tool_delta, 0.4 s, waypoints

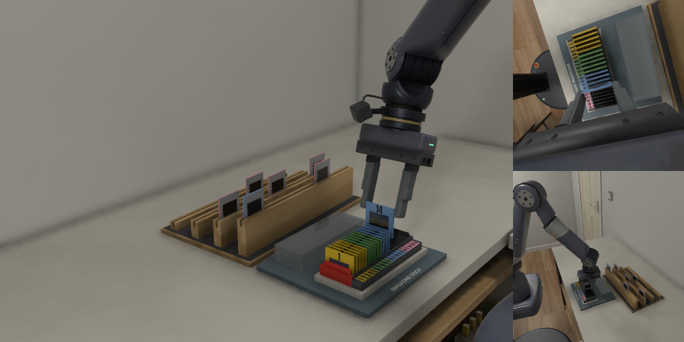R 188 357 839, -21 95 -23, -73 0 69, 49. Base. Camera 458, -1 33 94, 100 3 0

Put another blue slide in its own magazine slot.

R490501531500500500495
